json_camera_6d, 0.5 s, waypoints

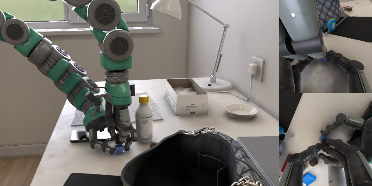R -52 110 770, 2 95 31, -49 -26 83, 9, tips 0 -16 145, 12 10 146, -12 9 147. L -63 144 775, 48 60 -64, -88 35 -33, 36, tips 0 14 143, 12 -51 147, -12 -28 147. Camera 390, -2 -95 -30
{"right": {"position": [-0.052, 0.110, 0.770], "rotation": [-0.873, 0.167, -0.458, -0.487, -0.257, 0.835], "gripper": 0.009, "thumb": [0.000, -0.016, 0.145], "index": [0.012, 0.010, 0.146], "middle": [-0.012, 0.009, 0.147]}, "left": {"position": [-0.063, 0.144, 0.775], "rotation": [-0.024, -0.725, -0.689, -0.878, 0.345, -0.333], "gripper": 0.036, "thumb": [0.000, 0.014, 0.143], "index": [0.012, -0.051, 0.147], "middle": [-0.012, -0.028, 0.147]}}

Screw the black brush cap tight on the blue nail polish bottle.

{"right": {"position": [-0.050, 0.110, 0.771], "rotation": [-0.930, -0.091, 0.357, 0.367, -0.293, 0.883], "gripper": 0.000, "thumb": [0.000, -0.002, 0.139], "index": [0.012, 0.000, 0.142], "middle": [-0.012, -0.004, 0.140]}, "left": {"position": [-0.063, 0.144, 0.774], "rotation": [-0.020, -0.727, -0.687, -0.878, 0.341, -0.335], "gripper": 0.021, "thumb": [0.000, -0.001, 0.137], "index": [0.012, -0.051, 0.147], "middle": [-0.012, -0.004, 0.140]}}
